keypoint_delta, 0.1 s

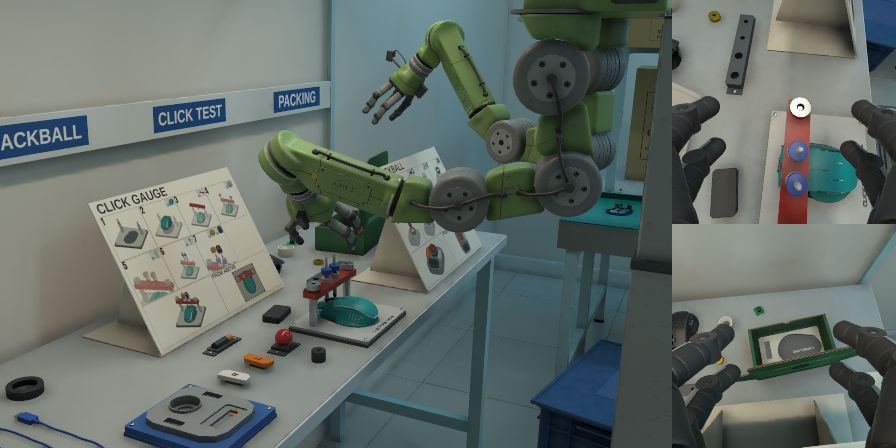R 116 197 1882, -57 74 35, 53 0 85, 74, tips 18 -45 146, 18 45 147, -18 45 147, -18 -45 147. L -13 393 1412, 29 72 63, 92 -2 -40, 100, tips 19 59 147, 18 -57 147, -18 -57 147, -18 56 147. Base. Camera 562, 0 25 97, 100 -1 0

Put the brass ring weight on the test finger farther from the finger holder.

R499500500499500496503501504t500500500i500500500m500499500r500500500 L501508534480502514502500492t500494499i500511499m500511499r500488499 B500500500
